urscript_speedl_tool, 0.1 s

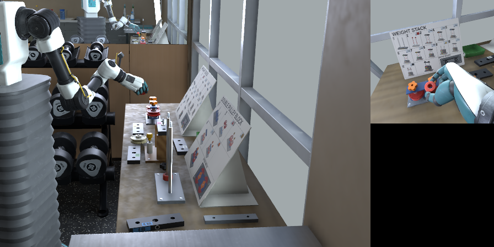R -206 500 2143, 27 71 65, 92 0 -39, 16, tips 15 25 124, 16 67 126, 7 45 63, -10 42 56, -22 42 51. Base. Camera 661, 1 30 95, 100 -2 0

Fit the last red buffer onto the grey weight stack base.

speedl(in_tool([-0.008, 0.139, -0.173, -0.18, 0.02, 0.28]), a=5)
rq_move(252)
set_thumb([0.000, 0.000, 0.000])
set_index([0.000, 0.000, 0.000])
set_middle([0.000, 0.000, 0.000])
set_ring([0.000, 0.000, 0.000])
set_little([0.000, 0.000, 0.000])
set_base([0.000, 0.000, 0.00])
